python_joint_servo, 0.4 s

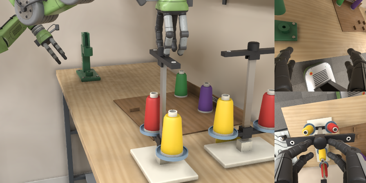R joints 58 45 55 17 68 -157 -63, 384 -680 336, 0 0 -100, 29 96 0, 36, tips 18 -26 146, 18 26 147, -18 25 146, -18 -25 146. L joints 39 -34 21 130 95 -137 106, 346 198 147, 45 -47 -76, -32 -88 35, 126, tips 18 74 147, 18 -74 147, -18 -74 147, -18 74 147. Torso joints 756. Base. Camera -117 -1440 516, 45 84 -31, 88 -47 -1
right.servo_j([1.009, 0.786, 0.954, 0.290, 1.192, -2.749, -1.094])
right.gripper.move(0.036)
right.move_thumb(0.018, -0.026, 0.146)
right.move_index(0.018, 0.026, 0.147)
right.move_middle(-0.018, 0.025, 0.146)
right.move_ring(-0.018, -0.025, 0.146)
left.servo_j([0.679, -0.587, 0.366, 2.265, 1.651, -2.383, 1.851])
left.gripper.move(0.126)
left.move_thumb(0.018, 0.074, 0.147)
left.move_index(0.018, -0.074, 0.147)
left.move_middle(-0.018, -0.074, 0.147)
left.move_ring(-0.018, 0.074, 0.147)
torso.move(0.756)
base.move(0.000, 0.000, 0.000)

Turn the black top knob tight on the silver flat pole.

right.servo_j([0.999, 0.703, 1.060, 0.282, 1.250, -2.809, -1.941])
right.move_thumb(0.018, -0.027, 0.146)
left.servo_j([0.678, -0.586, 0.361, 2.264, 1.646, -2.377, 1.845])
torso.move(0.757)
